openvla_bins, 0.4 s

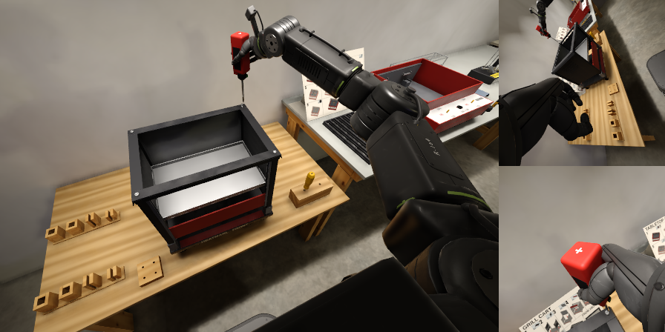R -49 -340 641, -83 21 52, 27 -67 70, 21, tips -2 21 101, 19 53 103, 4 55 105, -11 70 102, -26 67 91. L -573 272 248, -12 55 83, -63 60 -49, 8, tips 14 -25 90, 14 -55 92, 5 -37 62, -8 -33 55, -18 -33 50. Base. Head -23 49. Camera 857, 0 -66 -75

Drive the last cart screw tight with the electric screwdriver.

128 128 128 129 127 129 17 128 128 128 128 127 127 128 128 128 128 128 128 128 128 128 128 128 128 128 128 128 27 128 128 128 128 128 128 128 128 128 128 128 128 128 128 128 128 128 128 128 128
